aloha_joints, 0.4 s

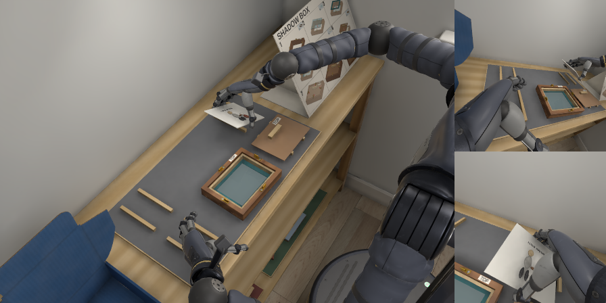R joints 76 27 -81 92 49 -59 79, 628 5 910, 1 41 -91, 100 -1 1, 96, tips 15 -17 120, 21 113 120, 4 112 121, -13 112 119, -28 106 101. L joints -1 31 36 110 86 -89 17, 430 342 921, 1 -82 -57, -100 -1 0, 96, tips 15 26 115, 21 -120 115, 5 -120 117, -13 -121 113, -28 -117 93. Torso joints 638. Camera 93 712 1789, 41 -51 -76, -81 -59 -4
[-0.022, 0.533, 0.632, 1.927, 1.509, -1.558, 0.299, 1.00, 0.015, 0.026, 0.115, 0.021, -0.120, 0.115, 0.005, -0.120, 0.117, -0.013, -0.121, 0.113, -0.028, -0.117, 0.093, 1.323, 0.468, -1.405, 1.602, 0.860, -1.023, 1.386, 1.00, 0.015, -0.017, 0.120, 0.021, 0.113, 0.120, 0.004, 0.112, 0.121, -0.013, 0.112, 0.119, -0.028, 0.106, 0.101, 0.638]

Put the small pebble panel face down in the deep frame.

[0.047, 0.514, 0.574, 1.921, 1.530, -1.538, 0.381, 1.00, 0.015, 0.026, 0.115, 0.021, -0.120, 0.115, 0.004, -0.120, 0.117, -0.013, -0.121, 0.113, -0.028, -0.117, 0.093, 1.194, 0.504, -1.302, 1.727, 0.765, -0.880, 1.579, 1.00, 0.013, -0.013, 0.121, 0.021, 0.108, 0.122, 0.004, 0.112, 0.122, -0.012, 0.112, 0.119, -0.028, 0.106, 0.101, 0.638]
